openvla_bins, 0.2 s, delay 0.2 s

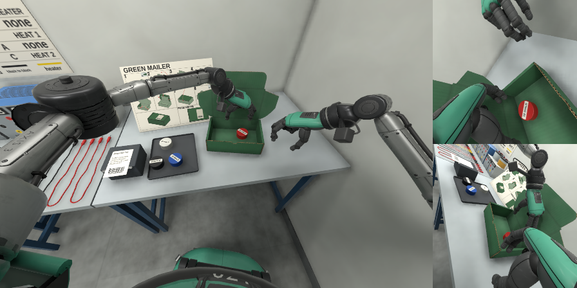R 230 -7 489, -6 62 78, -76 -54 37, 50, tips 15 15 124, 24 80 125, 6 79 125, -10 40 67, -22 39 59. L 95 -115 617, -1 44 90, -100 4 -3, 80, tips 15 1 125, 24 -94 126, 7 -94 126, -10 -41 61, -21 -39 55. Base. Head 8 42. Camera 509, -2 -66 -75

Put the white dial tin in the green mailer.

128 128 128 128 128 128 134 128 128 128 128 128 128 128 128 128 128 128 128 128 128 128 81 135 124 128 128 128 223 128 128 128 128 128 128 128 128 128 128 128 129 128 128 129 128 128 128 128 128
